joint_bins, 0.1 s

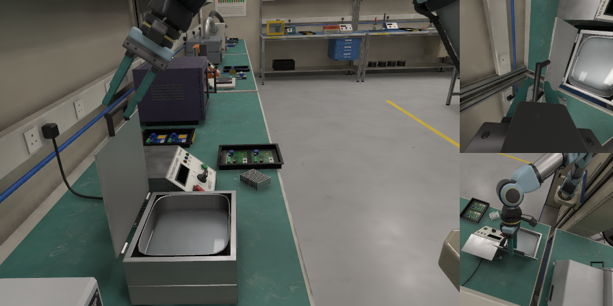R joints 16 26 -18 82 42 55 37, 788 -353 1230, 56 17 -81, -82 -1 -57, 32. Torso joints 721. Camera 566 254 1395, 3 -91 -40, -100 -1 -3

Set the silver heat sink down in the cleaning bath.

129 124 126 126 123 135 129 100 128
